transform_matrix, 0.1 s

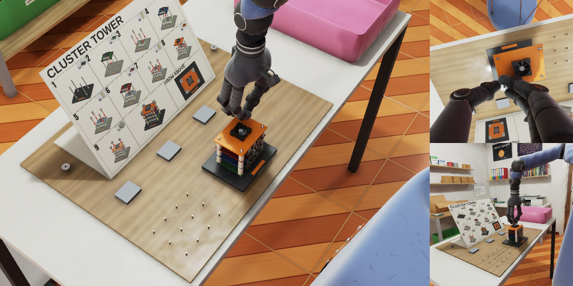R 588 -82 136, -1 4 -100, -6 100 4, 0, tips 0 -12 176, 15 3 175, -15 18 181. Camera -79 463 1088, 51 -35 -78, -57 -82 0
matrix: -0.998 -0.055 -0.006 0.588 -0.056 0.998 0.042 -0.082 0.003 0.042 -0.999 0.136; gripper: 0.000; thumb: 0.000 -0.012 0.176; index: 0.015 0.003 0.175; middle: -0.015 0.018 0.181

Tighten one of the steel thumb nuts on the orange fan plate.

matrix: -0.999 -0.050 -0.005 0.590 -0.050 0.998 0.043 -0.080 0.003 0.043 -0.999 0.137; thumb: 0.000 0.002 0.170; index: 0.016 0.011 0.178; middle: -0.017 0.001 0.175
